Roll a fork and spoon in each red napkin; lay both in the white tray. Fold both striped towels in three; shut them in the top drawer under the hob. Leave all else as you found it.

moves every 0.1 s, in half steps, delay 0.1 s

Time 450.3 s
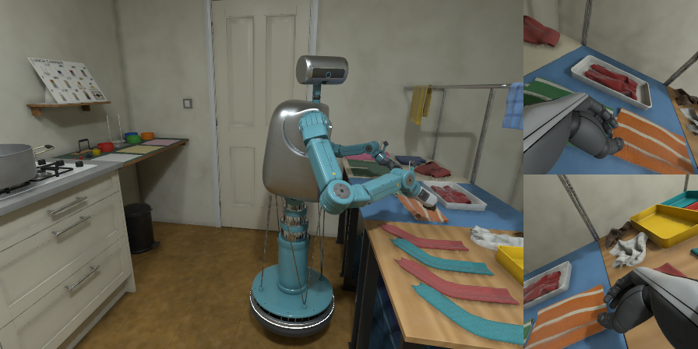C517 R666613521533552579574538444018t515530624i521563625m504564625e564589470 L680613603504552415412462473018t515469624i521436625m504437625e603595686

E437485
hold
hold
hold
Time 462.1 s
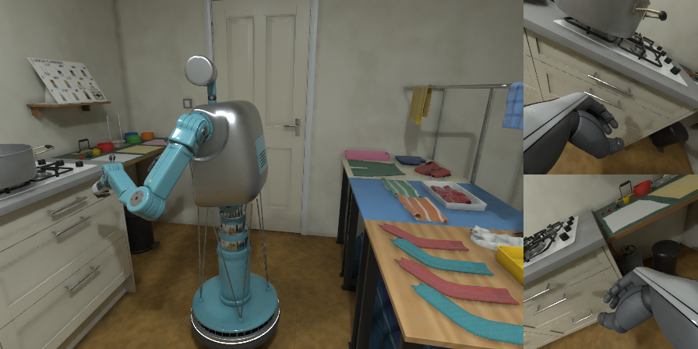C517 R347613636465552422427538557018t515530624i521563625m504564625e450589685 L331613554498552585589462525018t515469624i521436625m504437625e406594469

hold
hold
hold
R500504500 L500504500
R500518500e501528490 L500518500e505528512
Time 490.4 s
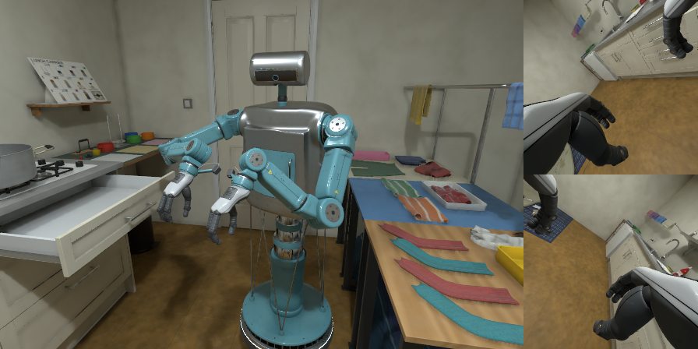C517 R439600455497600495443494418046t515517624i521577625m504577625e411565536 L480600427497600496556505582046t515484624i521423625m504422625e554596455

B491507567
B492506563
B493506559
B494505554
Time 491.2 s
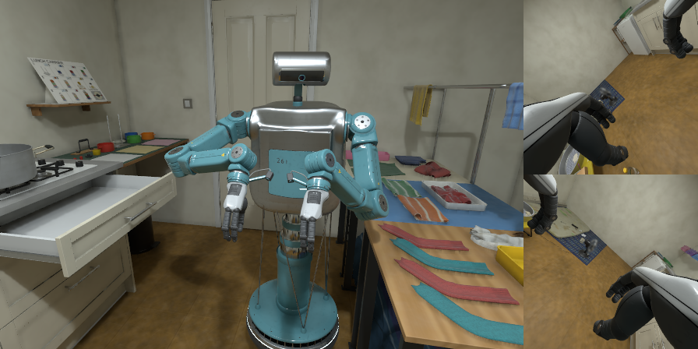C517 R487600431498600494477494403046t515517624i521577625m504577625e431565496 L535600419499600495523505597046t515484624i521423625m504422625e594596472

B497502526
B498502519
B498502512
B499501506
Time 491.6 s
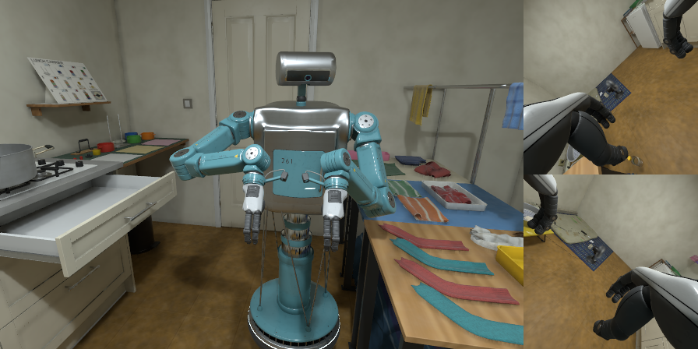C517 R498600427499600494485494401046t515517624i521577625m504577625e438565488 L548600420499600495515505599046t515484624i521423625m504422625e602596477

B500500504
B499500507
B498501513
B498502520
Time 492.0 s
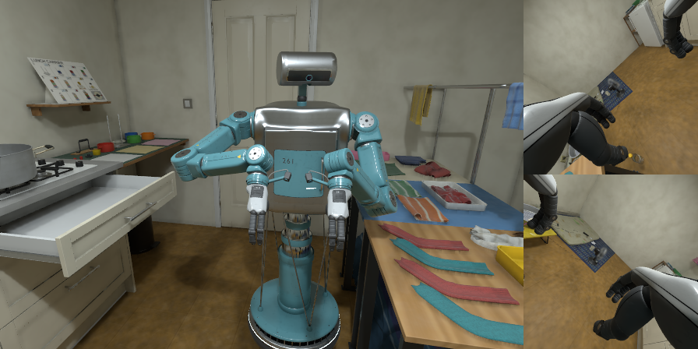C517 R501600427499600494487494401046t515517624i521577625m504577625e440565487 L550600420499600495513505599046t515484624i521423625m504422625e604596479

B497503527
B496504533
B495505539
B494505545
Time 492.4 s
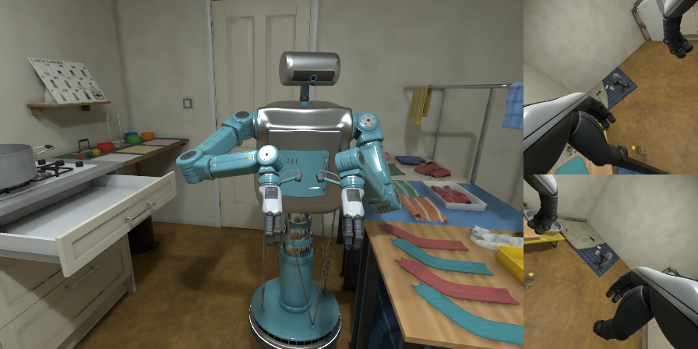C517 R513600425500600494495494400046t515517624i521577625m504577625e447565480 L562600423500600495505505600046t515484624i521423625m504422625e611596485

B493505550
B493505555
B492506560
B491507565
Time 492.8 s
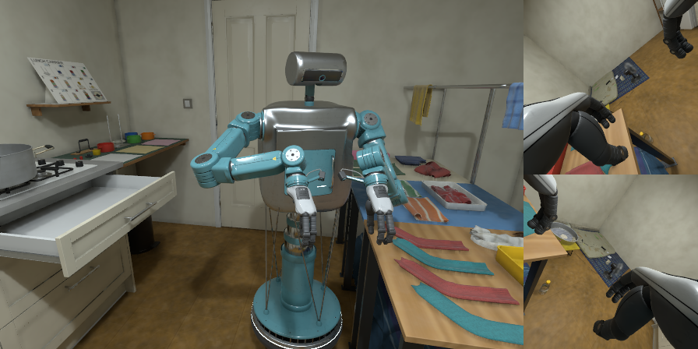C517 R535600425500600494510494401046t515517624i521577625m504577625e462565468 L585600430500600495490505599046t515484624i521423625m504422625e624596499

B491507569
B491507572
B490508575
B490508578
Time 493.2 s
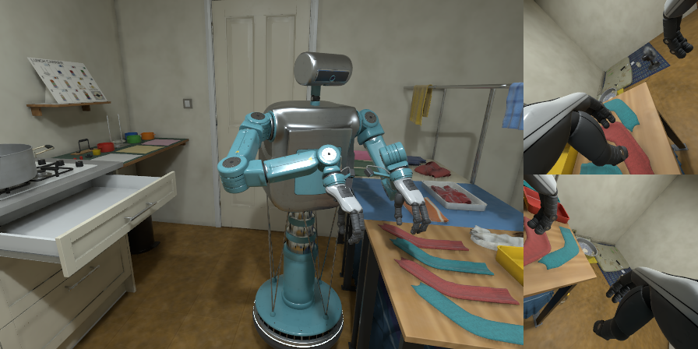C517 R566600430502600494531494405046t515517624i521577625m504577625e485565457 L614600445502600495469505595046t515484624i521423625m504422625e637596521

B489508580
B489508581
B489508582
B489508582
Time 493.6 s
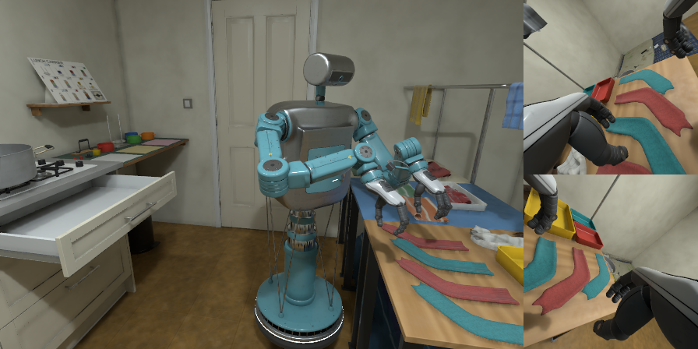C517 R600600444503600495553494416046t515517624i521577625m504577625e515565450 L642600470503600495447505584046t515484624i521423625m504422625e646596549

B489508582
B490508582
B490508580
B490508578
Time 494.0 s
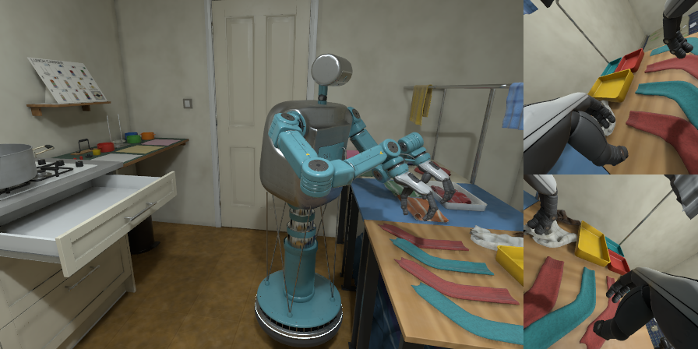C517 R631600466504600496573494432046t515517624i521577625m504577625e546565451 L664600503504600496427505568046t515484624i521423625m504422625e648596580

B490508576
B490508574
B490507570
B491506566
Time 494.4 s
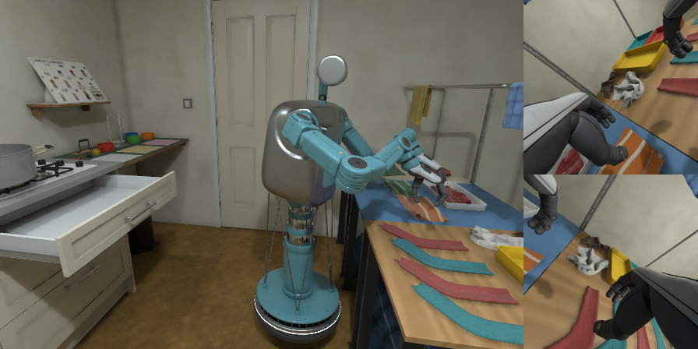C517 R653600494505600497587494451046t515517624i521577625m504577625e575565458 L677600537505600497413505549046t515484624i521423625m504422625e643596609

B492506562
B493506558
B493506553
B494505547
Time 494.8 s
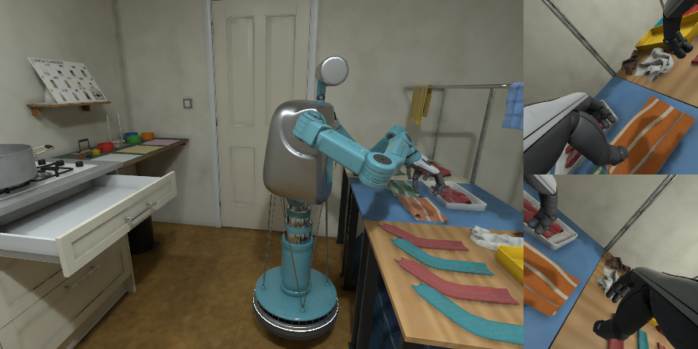C517 R666600519505600498595494469046t515517624i521577625m504577625e596565470 L681600567505600498405505531046t515484624i521423625m504422625e633596630

B495504541
B496504535
B496503529
B497502523
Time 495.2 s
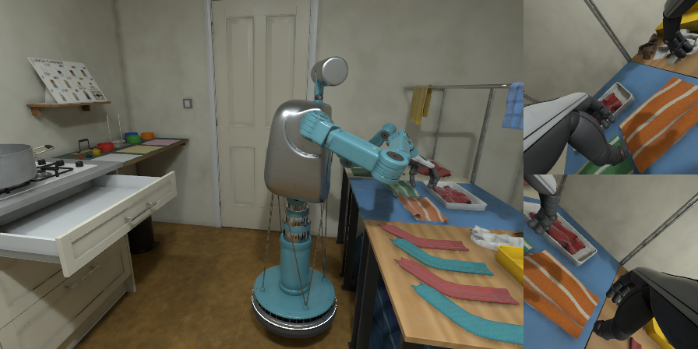C517 R671600538506600499598494482046t515517624i521577625m504577625e609565480 L680600587505600499402505518046t515484624i521423625m504422625e625596644

B498502517
B499501510
hold
hold
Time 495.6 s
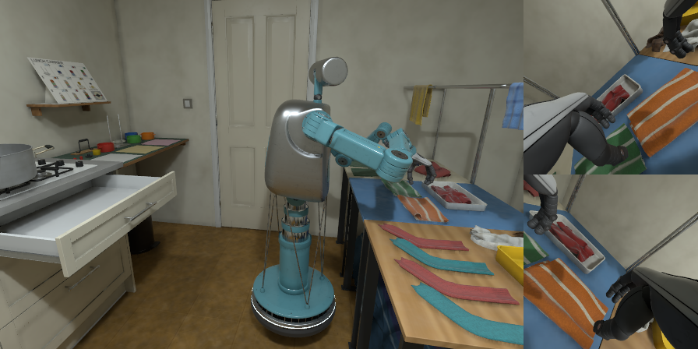C517 R673600546506600499599494487046t515517624i521577625m504577625e614565484 L679600596505600499401505512046t515484624i521423625m504422625e621596649

hold
hold
hold
E490509
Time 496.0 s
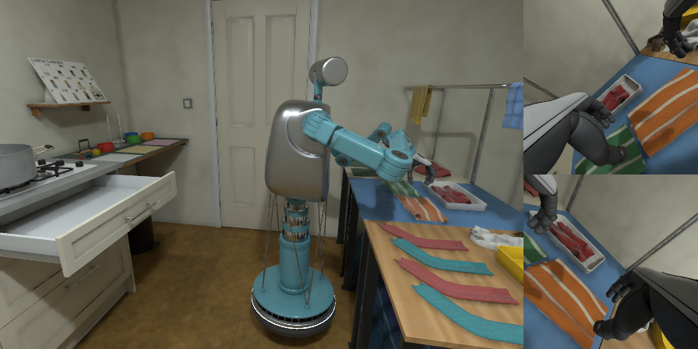C517 R673600546506600499599494487046t515517624i521577625m504577625e614565484 L679600595505600499401505512046t515484624i521423625m504422625e621596649

E469531
E447553
E440560
E456544
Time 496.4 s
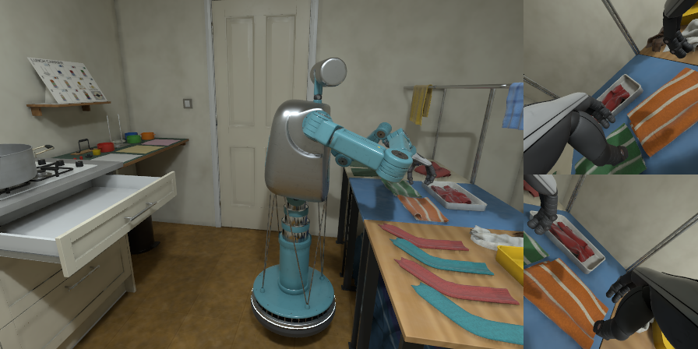C517 R673600546506600499599494487046t515517624i521577625m504577625e614565484 L679600595505600499401505512046t515484624i521423625m504422625e621596649

hold
hold
hold
hold
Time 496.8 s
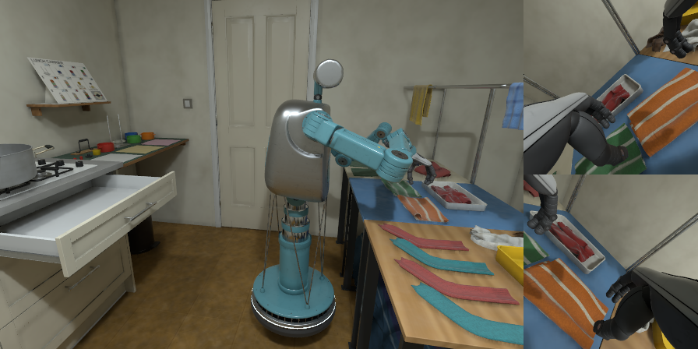C517 R673600546506600499599494487046t515517624i521577625m504577625e614565484 L679600595505600499401505512046t515484624i521423625m504422625e621596649

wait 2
R504506498m500499500 L503506496i500501500m500501500
R507514493500502502500 L509512489e509492505
R511522489 L512520482500502502500e515486508
R514528486500502504500 L518524480500502504500e517482510
